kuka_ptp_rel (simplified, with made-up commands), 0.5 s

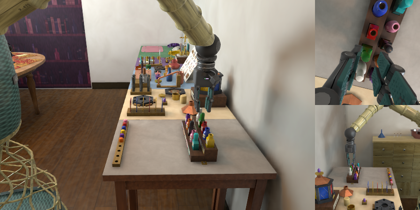R joints 124 20 30 84 -45 -56 -40, 860 -184 141, 0 0 -100, -96 30 0, 29. Torso joints 460. Camera 431 -911 494, 29 87 -39, 95 -32 0

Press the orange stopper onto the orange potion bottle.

PTP_REL {A1 6.05, A2 1.15, A3 -3.01, A4 15.16, A5 -3.28, A6 7.29, A7 8.10}
